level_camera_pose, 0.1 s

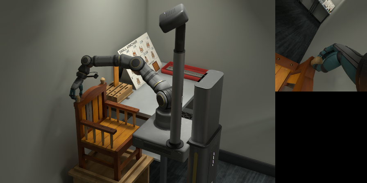R -348 1258 2268, 0 100 0, -68 0 -74, 23, tips 15 20 105, 18 56 105, 4 55 104. Base. Camera 1782, 0 47 88, 100 0 0
R413815817500600500432500426023t500500500i500500500m500500500 B500500500

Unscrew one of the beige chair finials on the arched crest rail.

R413815817500600499432499426008t498512497i499493498m500499500
